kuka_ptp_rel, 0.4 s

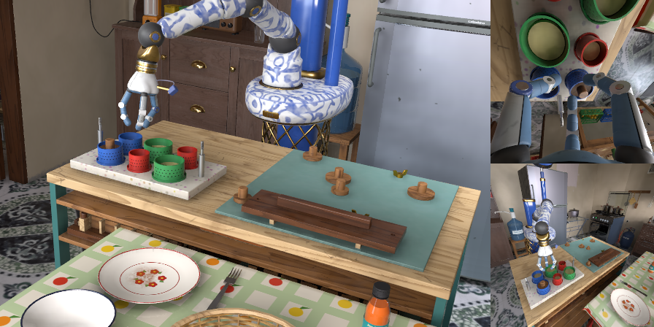R joints -2 59 -40 63 41 58 -19, 683 -185 141, 20 -5 -98, 93 -30 21, 39, tips 0 -28 146, 24 14 147, -23 14 147. Torso joints 567. Base. Camera 2034 784 698, -84 -39 -38, -44 90 6

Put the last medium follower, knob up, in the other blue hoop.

PTP_REL {A1 -13.41, A2 -11.67, A3 0.37, A4 25.71, A5 -2.28, A6 -10.77, A7 -2.08}
